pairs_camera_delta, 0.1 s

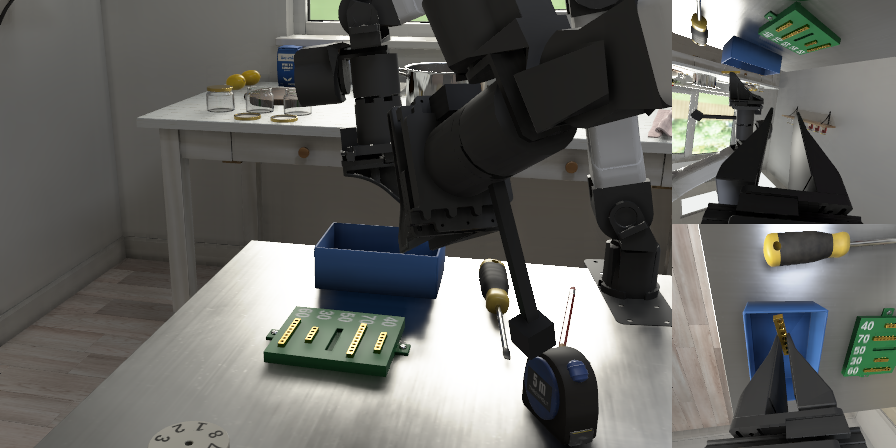R 108 -14 946, 10 98 15, 0 15 -99, 8. L 69 15 630, -29 21 93, -95 8 -31, 24. Camera 375, 0 -95 -32

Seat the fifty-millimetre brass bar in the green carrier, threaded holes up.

R: position x=-1 y=-1 z=+0 rotation rx=+2.4 ry=+21.8 rz=+3.5 grip=-8 | L: position x=+0 y=+0 z=+0 rotation rx=+0.0 ry=+0.1 rz=+0.0
